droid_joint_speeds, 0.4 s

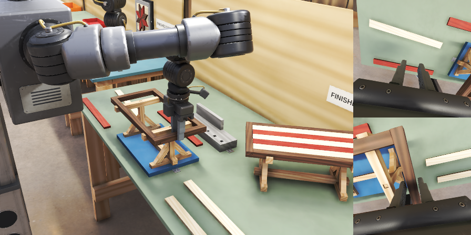R joints 98 27 -113 125 -70 -4 5, 417 -184 159, 0 0 -100, 0 -100 0, 28. L joints 111 56 -121 118 -73 4 -30, 441 389 203, -1 0 -100, 1 -100 0, 28. Torso joints 821. Base. Camera -66 -1016 714, 44 77 -46, 87 -49 1

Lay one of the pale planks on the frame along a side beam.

[0.16, 0.07, 0.07, 0.13, -0.05, 0.16, -0.09, 0.60, 0.00, 0.00, 0.00, 0.00, 0.00, 0.00, 0.00, 0.74, 0.000, 0.000, 0.000, 0.000]
